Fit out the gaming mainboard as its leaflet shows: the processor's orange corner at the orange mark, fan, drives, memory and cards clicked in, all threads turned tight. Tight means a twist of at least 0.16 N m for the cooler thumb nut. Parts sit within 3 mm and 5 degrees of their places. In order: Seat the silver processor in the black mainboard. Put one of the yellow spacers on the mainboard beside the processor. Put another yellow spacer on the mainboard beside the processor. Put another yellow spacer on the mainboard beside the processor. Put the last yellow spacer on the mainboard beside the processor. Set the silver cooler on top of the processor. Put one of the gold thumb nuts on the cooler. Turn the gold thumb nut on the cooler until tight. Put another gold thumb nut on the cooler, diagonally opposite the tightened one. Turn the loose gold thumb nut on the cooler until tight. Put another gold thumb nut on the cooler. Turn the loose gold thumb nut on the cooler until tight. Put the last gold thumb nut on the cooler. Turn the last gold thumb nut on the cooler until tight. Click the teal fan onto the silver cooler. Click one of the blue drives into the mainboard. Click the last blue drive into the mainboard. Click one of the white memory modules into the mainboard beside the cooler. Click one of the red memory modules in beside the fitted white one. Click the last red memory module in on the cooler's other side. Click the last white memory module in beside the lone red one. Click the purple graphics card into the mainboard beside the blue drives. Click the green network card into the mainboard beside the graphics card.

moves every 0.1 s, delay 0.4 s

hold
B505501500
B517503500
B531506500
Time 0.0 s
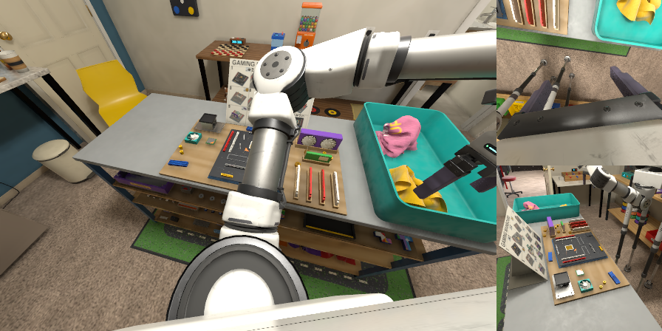C550 R593569291500600500599500511110e514535328

B536507500
B528506501
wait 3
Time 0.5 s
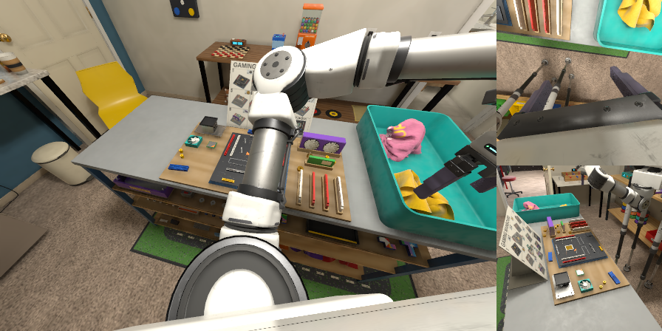C550 R593569291500600500599500511110e515535326

hold
hold
hold
hold
R489504507500494500500
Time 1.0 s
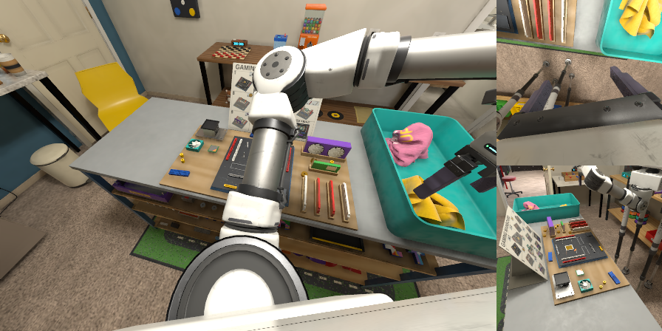C550 R593569291500600500599500511110e514535328

R478509515500487500500
R466514523500479500500
R459516527500475500460
R456518529500473500460
R455518529500473500460
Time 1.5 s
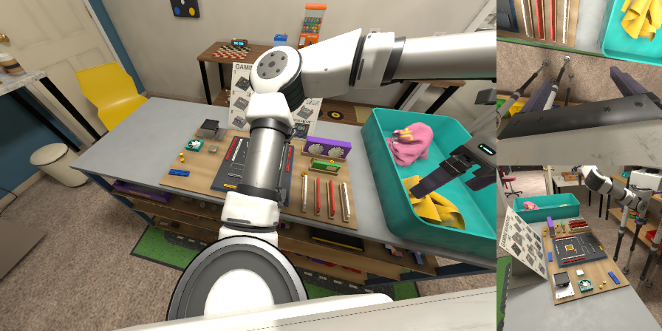C550 R590570293500600500599500516110e512535328

R456518529500474501460
R456517529499474501460
R456517529499473501460
R455517530500473500467
R456518530501473500500
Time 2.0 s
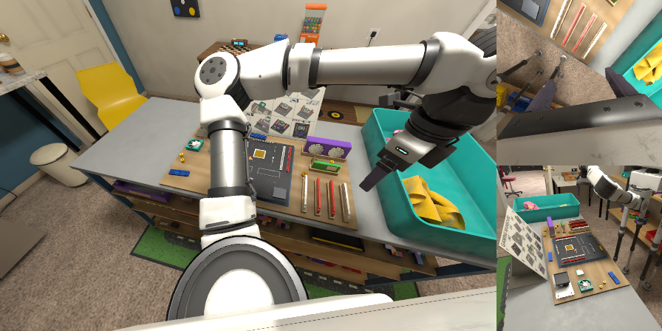C550 R572577305501600500585499552093e487538331

R456518529500474500500
R456517529500474501500
R456517530500473501500
R456517529500473500500
R456518529500473500500
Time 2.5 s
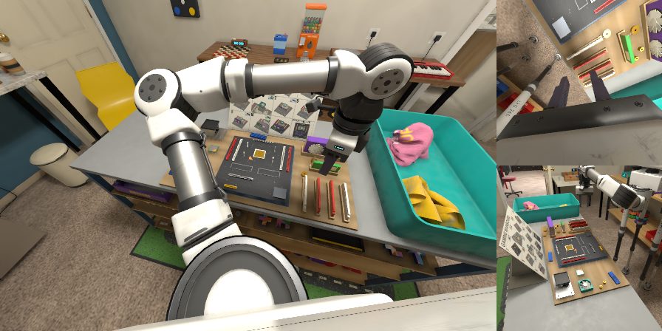C550 R548587322501600500548500588037e460543326

R456517529500474500500
R456517530500474501500
R456517530500473501500
R456517530501473500500
R456517529501473500500
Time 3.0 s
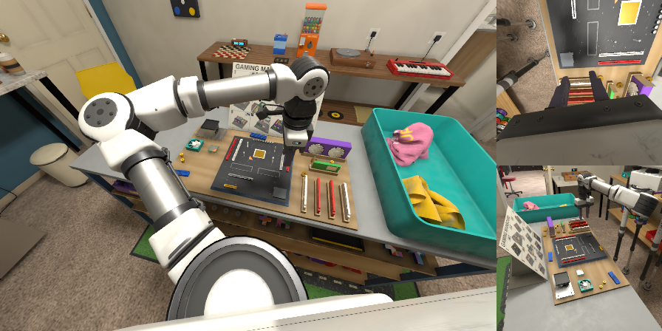C550 R525596337501600499503501600037e440548315

R456517529500473500500
R457517530500473501500
R456517530500474501500
R456517530501474500500
R456517530501473500500
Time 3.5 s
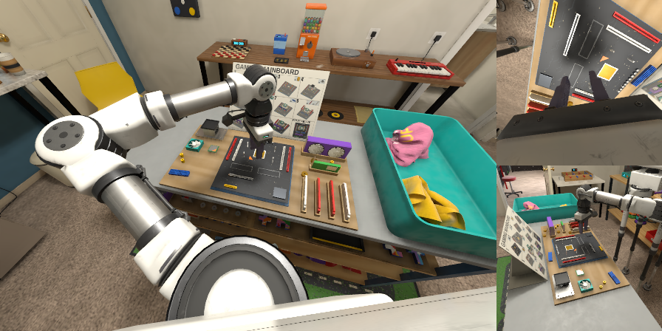C550 R505604350501600500462501593037e427552304

R456517529501473500500
R456517529500474501500
R456518530500474500500
R458519529500474500500
R467520523501480501500
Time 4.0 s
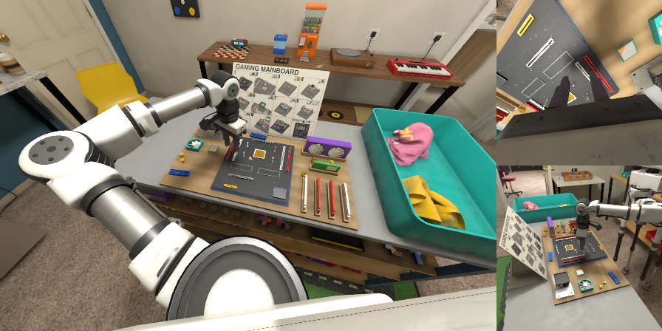C550 R481614367501600499421501561037e422555298

R478519515501487501500
R490513507501494500500
hold
R500500501
R501499500500500501500
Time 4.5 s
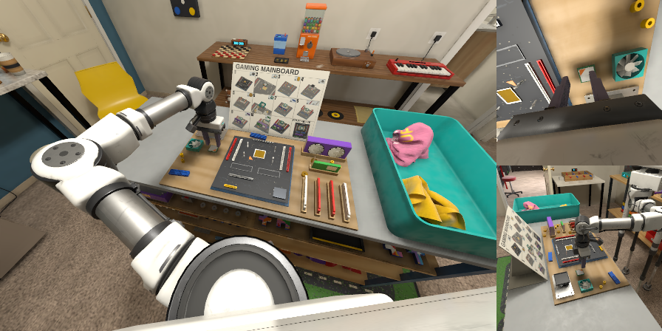C550 R461623380500600499403501525037e421560299

hold
R500500500
R500500503
R502499508500502500500
R503500510
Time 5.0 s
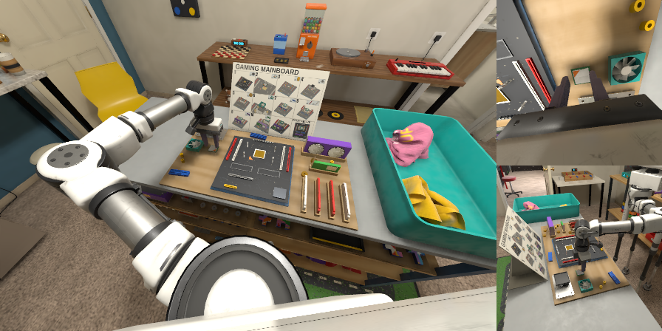C550 R459626382500600500402500521037e421562299

R503505508500502500500
R501507504
hold
hold
R500500500
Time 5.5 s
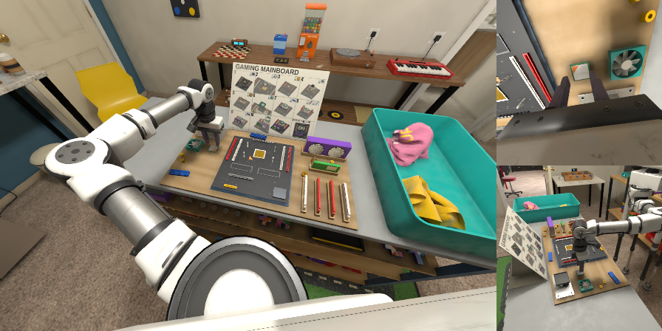C550 R460626384500600500403500523037e423562302

hold
R500501501
R500506501500501499500
R500511501
R500513500
R500511500
R500506500
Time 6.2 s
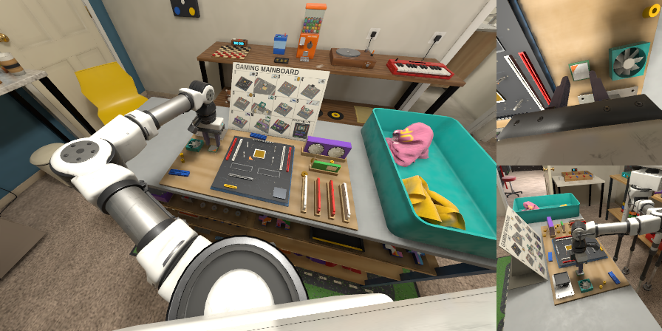C550 R460627385500600500403500524037e423563303

hold
hold
R500501500500500500493
hold
hold
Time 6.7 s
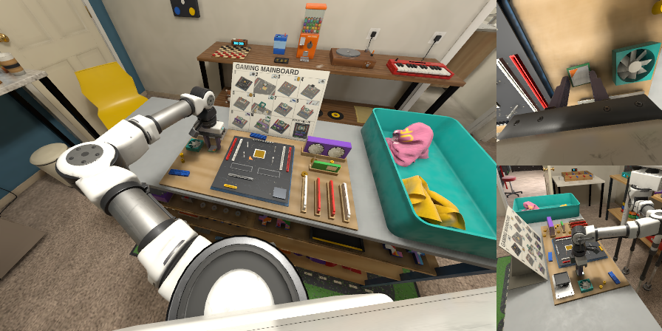C550 R460632385501600500403501525037e423565303

hold
R501499500500501500500
R503488499500502500500
R507477498500506499500
R518472496500517500500
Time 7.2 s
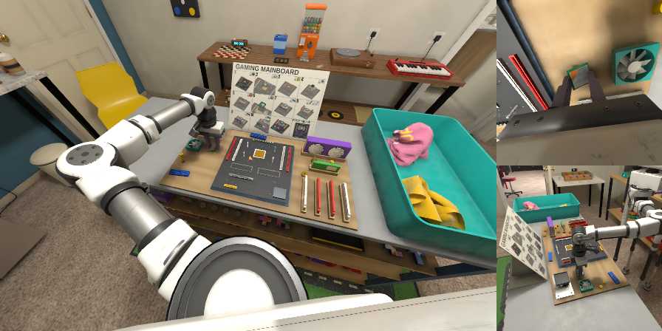C550 R460632385501600500403501525031e423565303

R531475493500528500500
R540481491500534500500
R541486490500535500500
R541489490500536500500
R540490491500536500500
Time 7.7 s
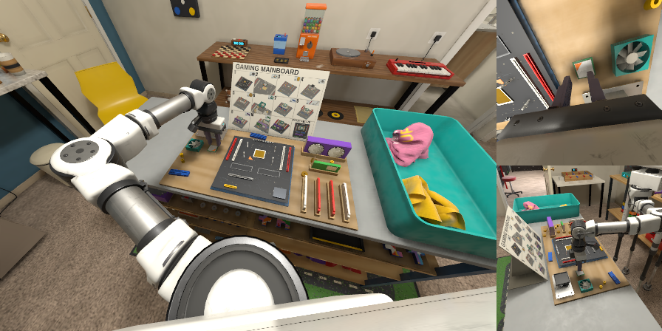C550 R463625384501600500406501535030e424562303

R541491491500536500500
R541492490500536500500
R540496490500536500500
R540501491500535499500
R540512491500535499500
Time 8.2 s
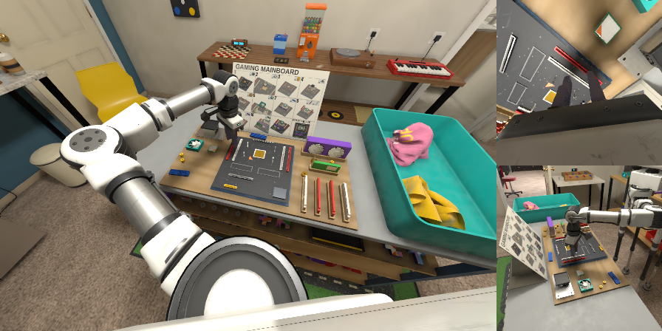C550 R482618380500600500438500579030e428559308

R537521492500532500500
R526527494500523500500
R514525497500513500500
R505517499
hold
